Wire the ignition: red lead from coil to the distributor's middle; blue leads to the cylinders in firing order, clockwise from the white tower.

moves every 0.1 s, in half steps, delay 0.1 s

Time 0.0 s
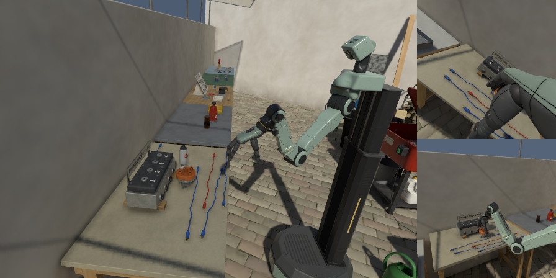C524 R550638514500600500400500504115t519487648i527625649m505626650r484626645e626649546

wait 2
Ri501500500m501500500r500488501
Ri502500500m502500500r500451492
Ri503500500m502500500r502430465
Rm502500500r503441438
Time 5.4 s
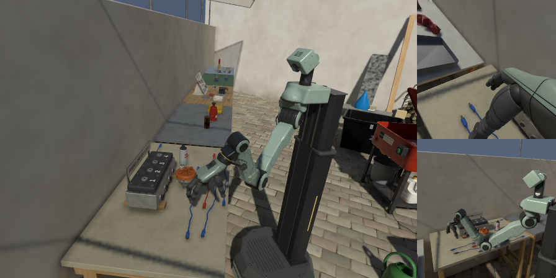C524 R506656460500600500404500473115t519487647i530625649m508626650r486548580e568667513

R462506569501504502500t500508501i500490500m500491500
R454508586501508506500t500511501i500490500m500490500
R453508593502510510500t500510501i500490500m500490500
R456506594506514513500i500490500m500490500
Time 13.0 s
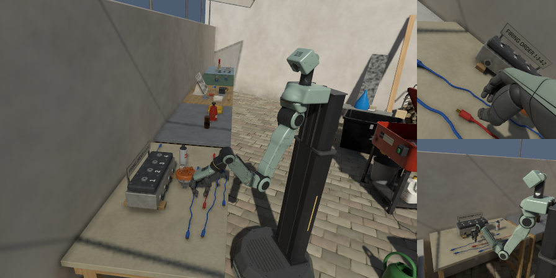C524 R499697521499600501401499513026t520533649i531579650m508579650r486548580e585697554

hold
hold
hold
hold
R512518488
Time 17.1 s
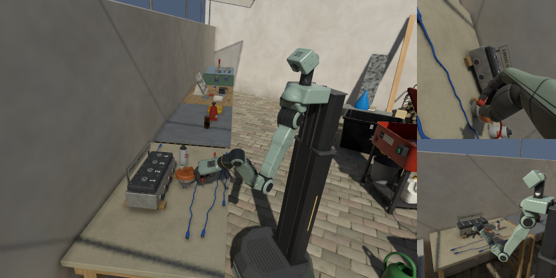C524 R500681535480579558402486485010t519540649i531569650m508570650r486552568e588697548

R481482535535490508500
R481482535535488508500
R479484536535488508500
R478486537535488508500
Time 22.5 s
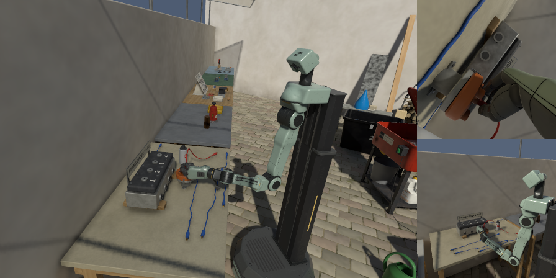C524 R477682564448501586414498448010t521540650i532570651m507569650r486551568e606704567

Ri500501500
R509498491t500500499m500500499
R519492471t500499500i499501500m500501500
R532474454497502499500t500495500i499504499m500504500r500500501
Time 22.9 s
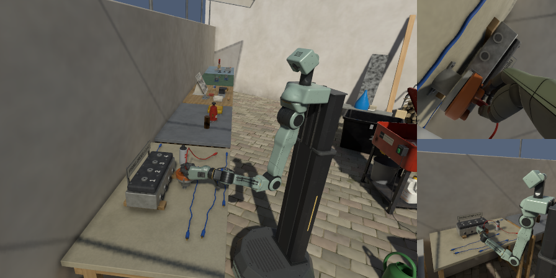C524 R478682563448501586414498448013t521539649i533572651m508571650r486551568e606704567

R541448450492504502500t499493500i499508499m500508500r500498505
R549442481483510501500t499495499r500499506
R559456532475516503500i499503500m500503500r500499507
R561474569469518504500r500499506
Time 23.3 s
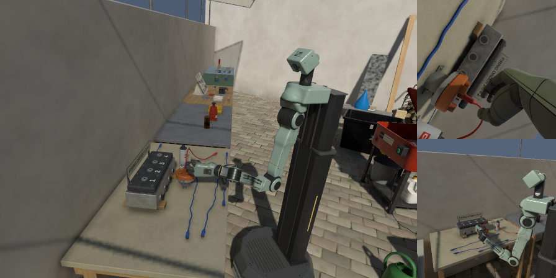C524 R488673557452509588412493453027t520533649i531579650m508579650r486550573e605704564

R556490582467518505500r500499505
R547500582467520505500t500501500
R537506580467520505500r500500502
R530510579467520505500
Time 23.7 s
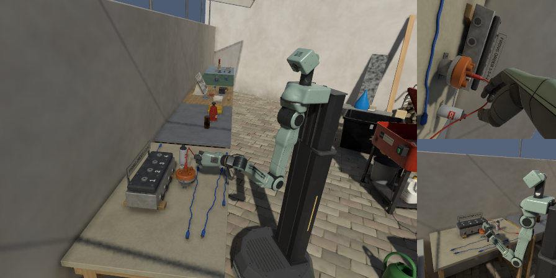C524 R500672574464530588407481468026t520533648i531579650m508578650r487549579e611705568

R526512578468520502500
R522514576468520502500
R519516573467520505500
R516518572469520504500
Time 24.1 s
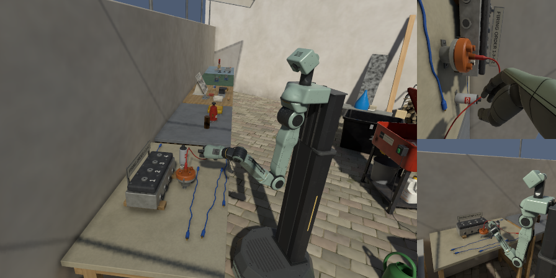C524 R506676591475551582405473488026t520534648i531579650m508578650r487549580e613705571

R514518573469518504500
R513518574467518505500
R514520573467518505500
R514520573469518504500
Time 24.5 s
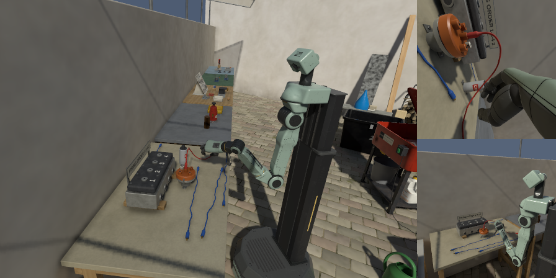C524 R509681606484570570405470508026t520534648i531579650m508578650r487549580e612705573

R514518573469518504500
R513516575469520504500
R514514577469520504500
R515514579469518504500
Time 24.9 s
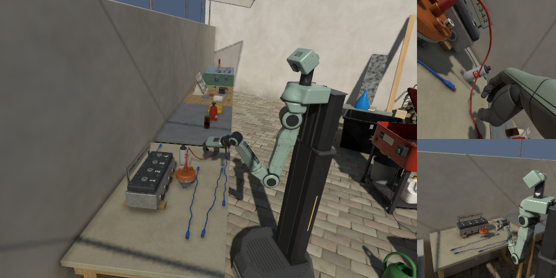C524 R512686622491585552409472529026t520534648i531579650m508578650r487549580e607705576

R515514579469518504500
R516512581469518504500
R516510585469518504500
R517510592469518504500
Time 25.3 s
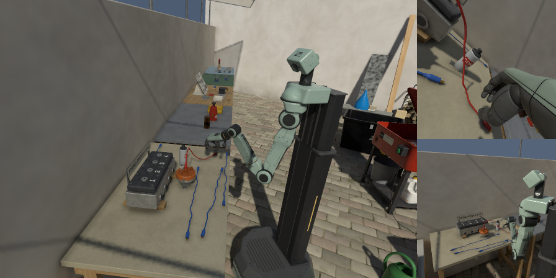C524 R516690641494596528415480549026t520534648i531579650m508578650r487549580e599702586

R518508595469518504500
R520508599469518504500
R521510601470518503500
R519516593475516503500
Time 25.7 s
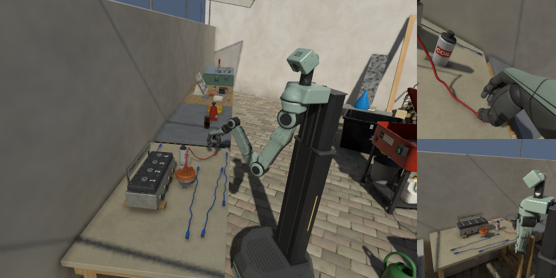C524 R520692659494600507422491562026t520534648i531579650m508578650r487549580e594699597

R514522577479512503500
R509526553486510502500
R506526526
R502522508500502500500
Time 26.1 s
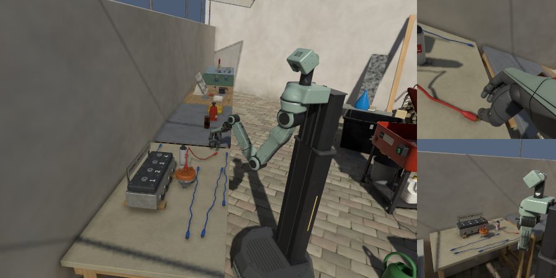C524 R522697674492599492428500569026t520534648i531579650m508578650r487549580e592695609

hold
hold
hold
hold
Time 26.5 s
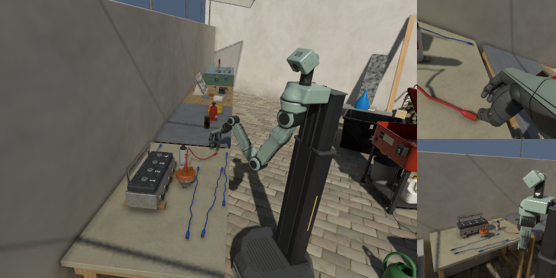C524 R522699674492599493428500569026t520534648i531579650m508578650r487549580e593696608

hold
R500512487503496496500
R500526476506492493500
R499534470509490491500
R499538470511490490500
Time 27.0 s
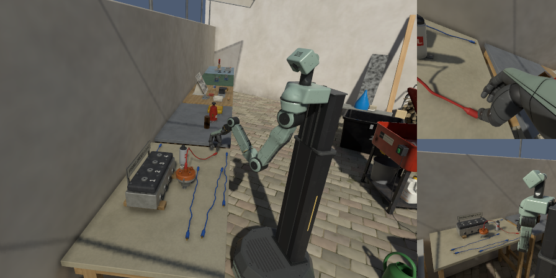C524 R522702672495600495426500567026t520534648i531579650m508578650r487549580e594697605

R499536478508494494500
R499532489503498496500
R500524496
R502516499
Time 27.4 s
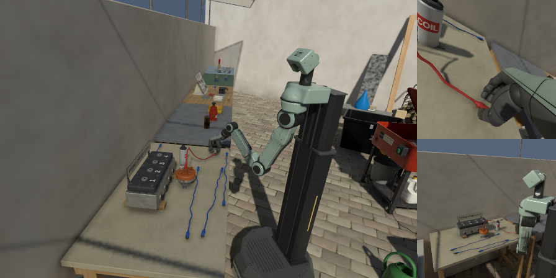C524 R522709667500600500423500564026t520534648i531579650m508578650r487549580e597700599

R500508500
hold
hold
Ri500498500m500498500
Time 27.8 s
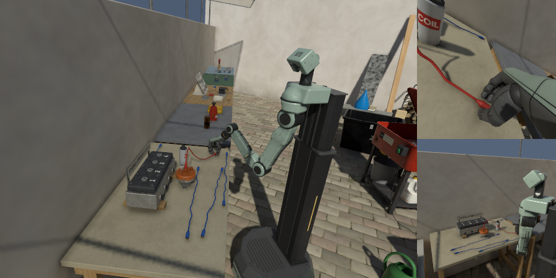C524 R522711667500600500423500564026t520534648i531578650m508578650r487549580e598700598

Rt500504500i500495500m500495500
hold
Ri500494500m500495500
Rt500503500i500493499m500495500
Rt500503500i500493499m500495500
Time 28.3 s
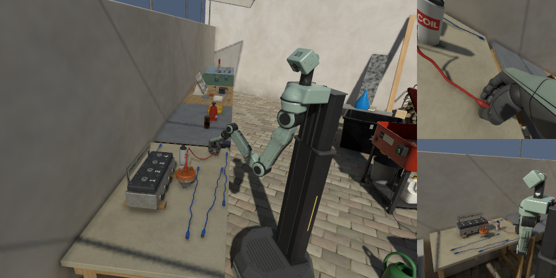C524 R522711667500600500423499564018t520537648i531576651m508573650r487549580e598700598

Ri500493499m500495500
Rt500499500i499499500m500499500
Rt500504499i499498499m500498498r500500499
Rt500509497i499497498m500496497r500500496
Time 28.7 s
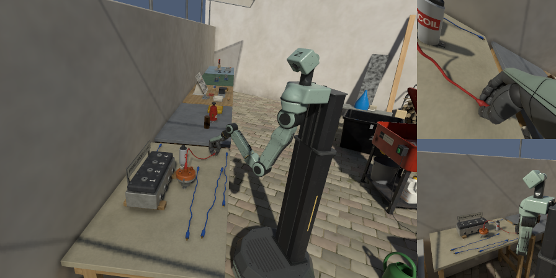C524 R522711667500600500423500564012t520538649i531570650m508570650r487549580e598700598

Rt501512496i499495498m500495497
Rr500500496
Rt501511497r500500497
Rr500500497
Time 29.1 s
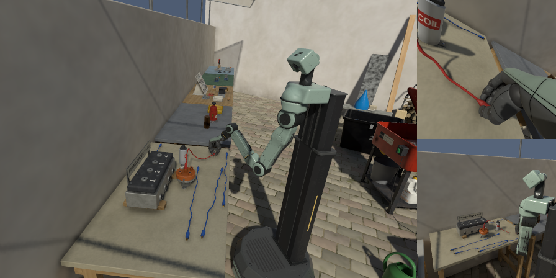C524 R522711667500600500423500564011t520540648i531570649m509569649r487549575e598700598

Rr500501497
Rt501508498i499496499m499496499r500500498
R500502500t500503500i500499500m500499500r500500501
R500498500t500499500i500501500m500501500
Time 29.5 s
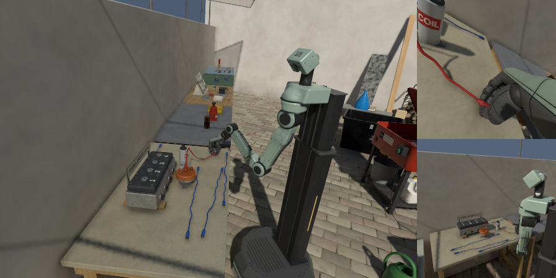C524 R522711667500600500423500564011t520540648i531570649m508569649r487549572e598700598

hold
R500496500t500499500i500501500
R501478502500504500500i500501500m500501500
R500458504500506500500t500497500i500503500m500503500
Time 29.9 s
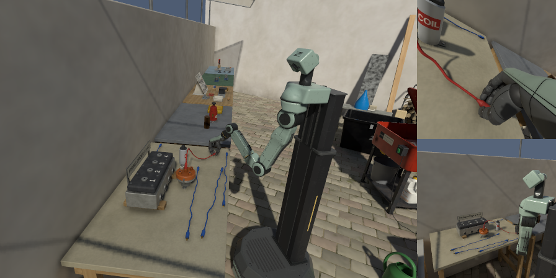C524 R522711667500600500423500564014t520538648i531571650m508571649r487549573e597700598

R494452516500502500500t500496500i500506500m500506500r500500502
R491458528500494500500m500507500r500499504
R492470530t500499500i500504500r500499505
R495480522
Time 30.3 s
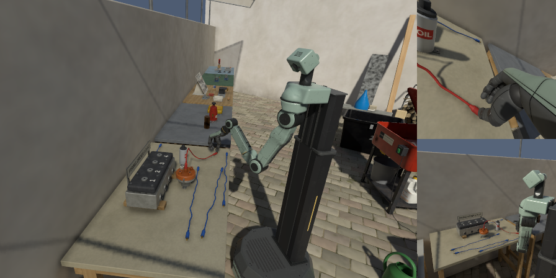C524 R522701670500600500423500564023t519534648i531577650m508576649r487549575e593697604

R498490510r500500502
R499496503t500499500
Rr500500501
hold
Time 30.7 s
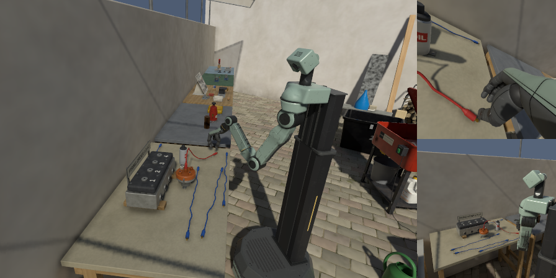C524 R521699673500600500423500563025t520534648i531578650m508579649r487548579e591695608

hold
R504520485500504500500
R507540472500510500500
R509548472503510501500
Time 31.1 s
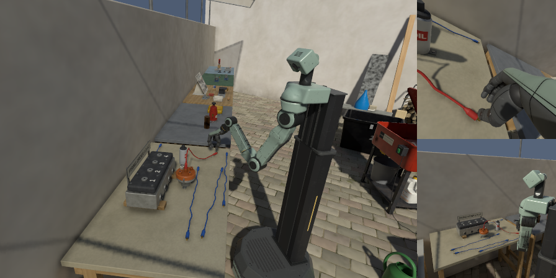C524 R521702672500600500424500565026t519533648i531578650m508579649r487548580e592696606

R506546480503508501500
R503538488500506500500
R501526497
R500514500
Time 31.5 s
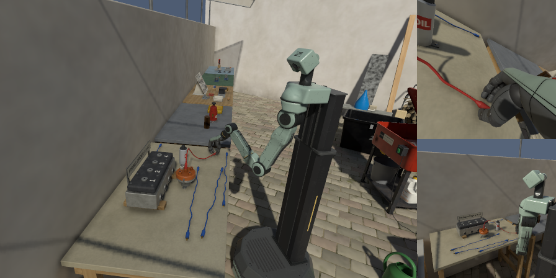C524 R522711668500600501428500569026t519533648i531578650m508579649r487548580e597700598

hold
Rt500502501i500498501m500497501
Rt500503501i500496501m500496501
R500506500i500495500m500495500
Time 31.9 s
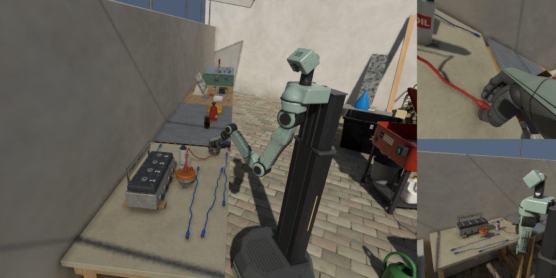C524 R522711668500600500428500569025t520533649i531578650m508577650r487548580e597700598

Rt500506500i500493500m500494500
Rt500506500i500493500m500494500
Rt500507500i500494500m500495500
Rt500508499i500493499m500494499
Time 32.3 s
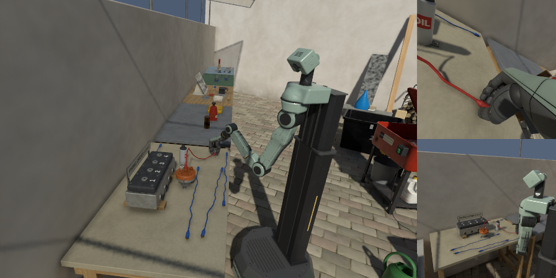C524 R523710668500600500428500569015t520536650i531569651m508569650r487548580e597700598

Rt500507499i500493500m500494500
Rt500508498i499497499m500498499
Rt501513496i499496498m499498498r500501498
Rt501518495i498495497m499496497r500500496
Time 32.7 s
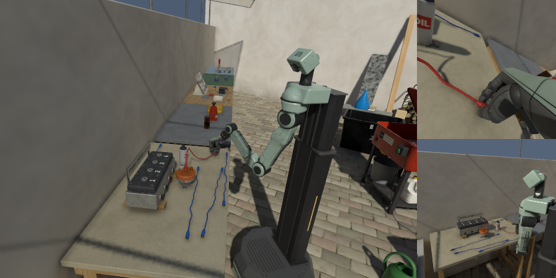C524 R522710668500600500428500569012t519536650i531566651m509567650r487548580e597700598

Rt501518495m499495497
Rt501518495i498493497m500494497r500500497
Rr500500497
Rr500500497
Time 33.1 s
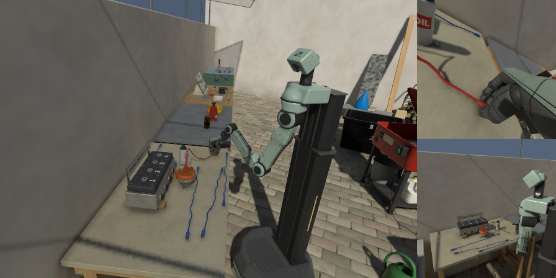C524 R522711668500600500428500569011t519537649i531567650m508567650r487549575e597700598

Rr500501497
Rr500501497
R498492501t502522494i498490497m499492497r500501497
R498466501499500503500t502523493i498490496m499492496r500501497
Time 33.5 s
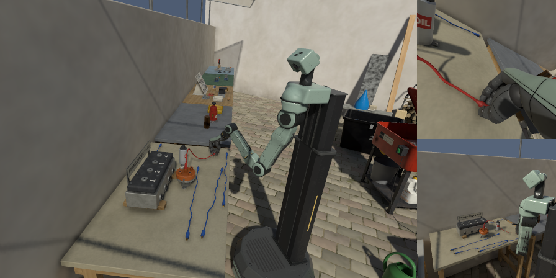C524 R523711668500600500428500569011t519538649i531567650m509567650r487549571e597700598

R496434500493500508500i498489496m499491496r500501497
R494414496482500517500r500501498
R489412494476502524500
R482420491473504528500
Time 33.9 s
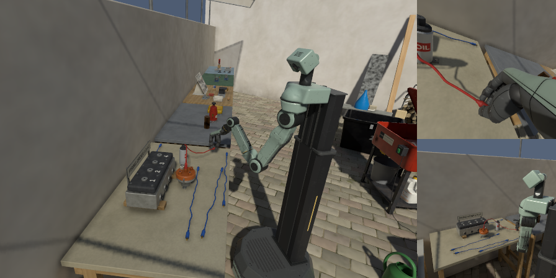C524 R520694667488599489429499570010t519539649i531568650m508568650r486551568e592696607

R473432486473504526500
R467440482473502526500
R465448481473502528500
R465454481473504528500
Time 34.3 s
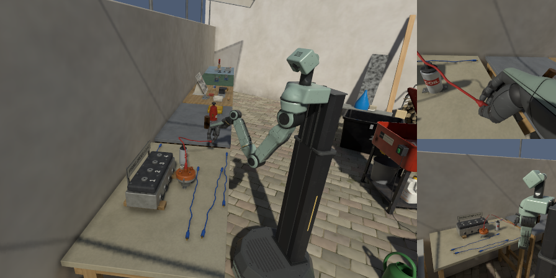C524 R514681663471592472430500571010t519539649i531568650m508568650r486551568e590693612

R461462478473502528500
R458464478474500530500
R458466478474500530500
R458470476473500528500
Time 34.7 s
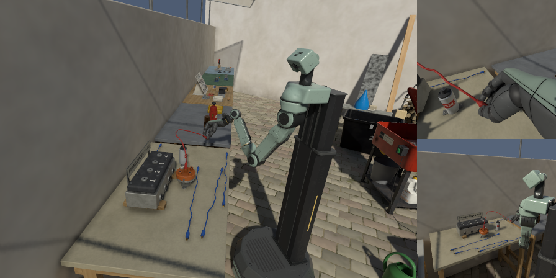C524 R504672657453576456431499572010t519539649i531568650m508568650r486551568e590692614

R457474474473500528500
R454478473474500530500
R451482472474498530500
R450484468474496530500
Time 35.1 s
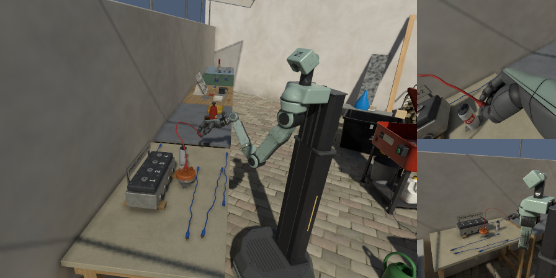C524 R494665651439555442431499572010t519539649i531568650m508568650r486551568e591693612

R446490466473496528500
R443496463473496528500
R439500460473496528500
R436504457475496527500
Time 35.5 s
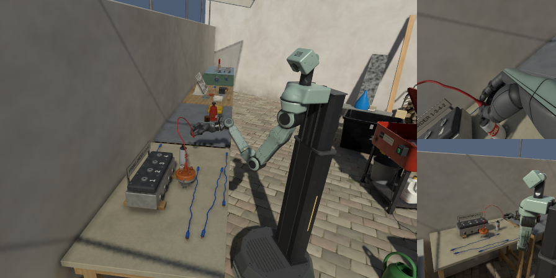C524 R481662643433528431428499569010t519539649i531568650m508568650r486551568e591695608

R438514458476498524500
R446524461479500521500
R462530471484500514500
R481532487493500508500
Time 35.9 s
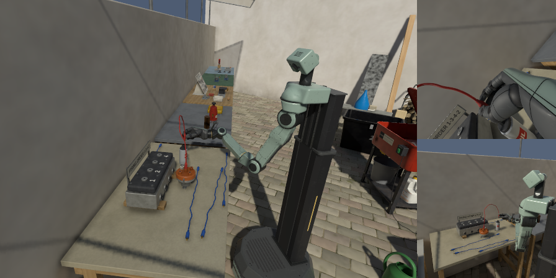C524 R469664634432504427427499568010t519539649i531568650m508568650r486551568e590697602

R494526496
hold
hold
hold
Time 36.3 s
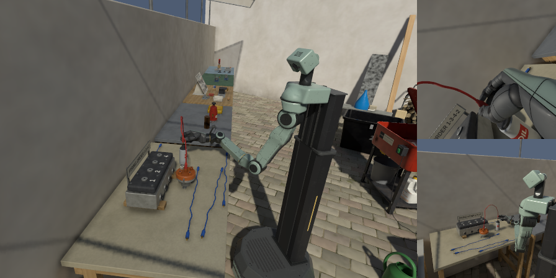C524 R467668633432501427427498568010t519539649i531568650m508568650r486551568e590697600

hold
hold
R501508502
R499514503
R499516503
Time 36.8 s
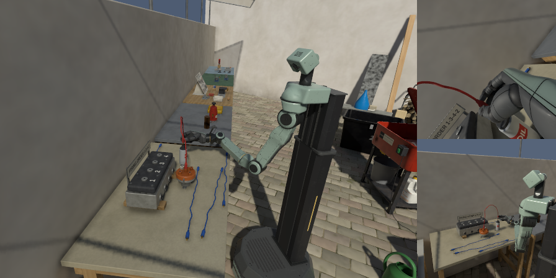C524 R467670633432502427427498568010t519539649i531568650m508568650r486551568e590698600

R500512500
R500510500
R500506500
R500504500500502500500
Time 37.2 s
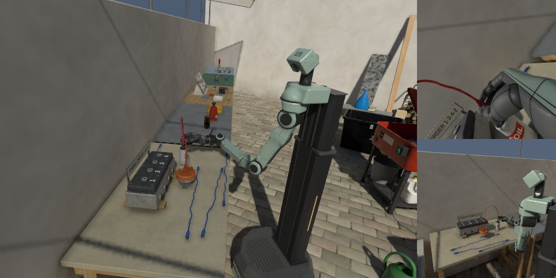C524 R467672633432502427427498568010t520539649i531568650m508568650r486551568e591698600

R500504500
hold
hold
R499508498t503526491i497486495m499489495r500501500
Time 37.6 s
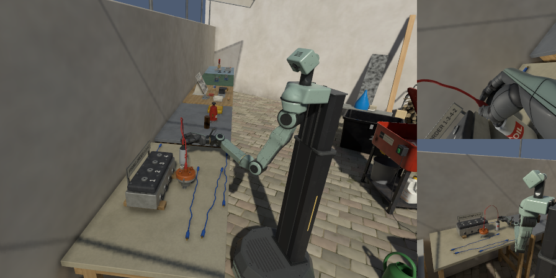C524 R467672633431501427427498569010t520539649i531568650m508568650r486551568e591698599

R501516497t505538484i496480491m498483491
R501524497t505540482i496479490m498482490
R501528497t505540482i495478490m498481490
hold
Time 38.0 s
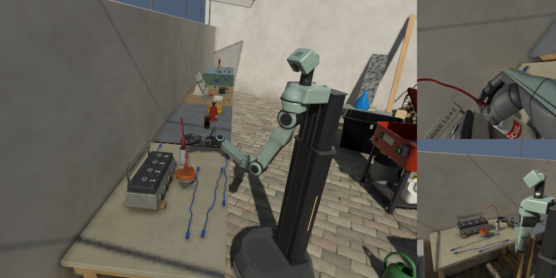C524 R467674633431501427427498569009t521540649i533567650m507568650r486552568e592698599

R498512496
Rt505541482i497478491m506483491
hold
hold
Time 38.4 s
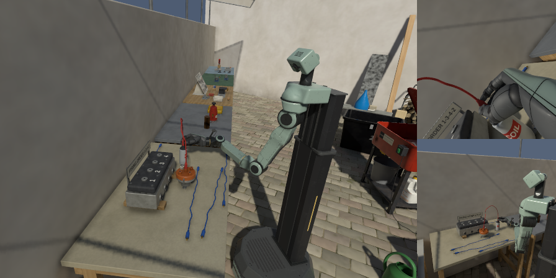C524 R467675633431501428428497569009t521540649i528569651m506567650r486552568e592698599

R498508496499498498500t501539482m499481490
hold
hold
hold
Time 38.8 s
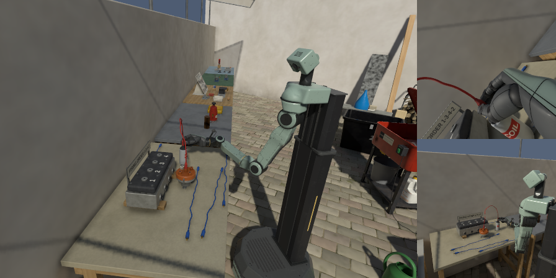C524 R467676633431501427427497568009t523540649i529568651m512567649r486552568e592698599

Ri498479491m495480490
hold
R500504496t500536484i498481492m497482490
R500504496t500535485i497483493m501485492
